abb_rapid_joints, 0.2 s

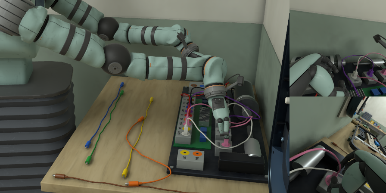R joints 62 0 30 33 -24 -103 144, 625 -308 910, 25 -7 -96, -26 -96 0, 11, tips 14 23 91, 14 56 92, 5 37 62. L joints 55 13 -31 56 78 -50 47, 621 -42 981, -13 -76 -64, -99 11 7, 12, tips 14 -23 91, 14 -57 92, 5 -36 62. Torso joints 331. Base. Camera 282 -1313 1484, 9 91 -40, 100 -10 1
T_ROB_R: MoveAbsJ [62.1,0.4,29.9,33.0,-24.3,-102.9,144.1], vmax, fine, tool0;
T_ROB_R: g_MoveTo 10.7;
T_ROB_R: Set_thumb [14.2,22.9,90.8];
T_ROB_R: Set_index [14.3,55.9,91.8];
T_ROB_R: Set_middle [5.2,36.6,61.9];
T_ROB_L: MoveAbsJ [54.9,13.2,-31.4,55.9,77.8,-50.4,47.4], vmax, fine, tool0;
T_ROB_L: g_MoveTo 11.6;
T_ROB_L: Set_thumb [14.3,-22.5,90.9];
T_ROB_L: Set_index [14.1,-57.0,92.1];
T_ROB_L: Set_middle [4.9,-36.4,62.3];
Set_torso [331.3];
Set_base [0.0,0.0,0.0];

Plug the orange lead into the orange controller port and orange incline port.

T_ROB_R: MoveAbsJ [61.9,0.2,30.0,33.9,-24.3,-103.3,143.9], vmax, fine, tool0;
T_ROB_R: g_MoveTo 11.0;
T_ROB_R: Set_thumb [14.0,22.9,90.8];
T_ROB_R: Set_index [14.0,56.0,91.7];
T_ROB_R: Set_middle [5.2,36.9,61.7];
T_ROB_L: Set_thumb [14.5,-21.8,90.8];
T_ROB_L: Set_index [13.6,-57.1,91.9];
T_ROB_L: Set_middle [4.9,-36.5,62.6];
Set_base [0.1,0.1,0.0];
